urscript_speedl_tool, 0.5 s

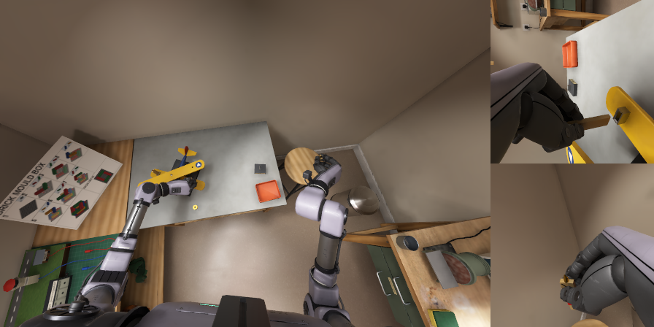R 288 573 245, -1 56 83, 97 -20 14, 0, tips 15 37 124, 21 52 125, 5 53 125, -11 45 120, -28 49 110. L -282 834 223, 22 68 69, -94 -2 33, 0, tips 14 -36 124, 21 -52 126, 5 -51 125, -12 -43 55, -28 -40 51. Base. Camera 984, 0 93 36, 100 0 0

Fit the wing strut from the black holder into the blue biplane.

speedl(in_tool([0.000, 0.000, 0.000, 0.00, 0.00, 0.00]), a=5) # right
rq_move(255) # right
set_thumb([0.000, 0.000, 0.000]) # right
set_index([0.000, 0.000, 0.000]) # right
set_middle([0.000, 0.000, 0.000]) # right
set_ring([0.000, 0.000, 0.000]) # right
set_little([0.000, 0.000, 0.000]) # right
speedl(in_tool([0.010, -0.002, 0.008, 0.01, 0.00, 0.00]), a=5) # left
rq_move(255) # left
set_thumb([0.000, 0.000, 0.000]) # left
set_index([0.000, 0.000, 0.000]) # left
set_middle([0.000, 0.000, 0.000]) # left
set_ring([0.000, 0.000, 0.000]) # left
set_little([0.000, 0.000, 0.000]) # left
set_base([0.000, 0.001, 0.001])
